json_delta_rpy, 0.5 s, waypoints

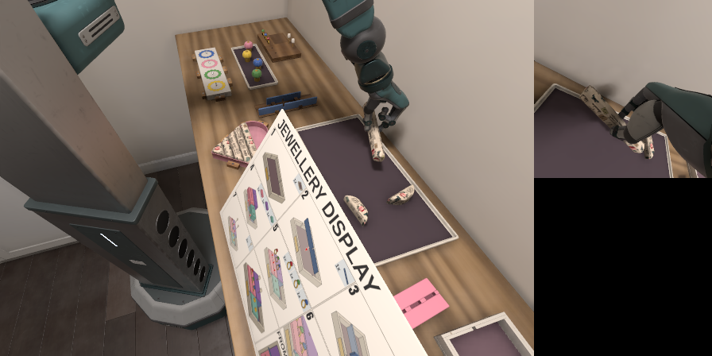R 157 -644 958, -3 9 -100, 15 -98 -9, 9, tips 15 29 124, 15 61 126, 7 45 63. Base. Camera -360 -462 1396, 59 11 -80, 15 -99 -2

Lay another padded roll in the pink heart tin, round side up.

{"arm": {"position": {"x": -4.0, "y": 85.1, "z": 9.3}, "rotation": {"roll": 25.2, "pitch": -5.4, "yaw": -48.5}, "grip": 0.00, "thumb": {"thumb_x": 0.2, "thumb_y": 8.3, "thumb_z": -2.0}, "index": {"index_x": 1.0, "index_y": -7.2, "index_z": -2.3}, "middle": {"middle_x": 0.0, "middle_y": 0.0, "middle_z": -0.2}}}
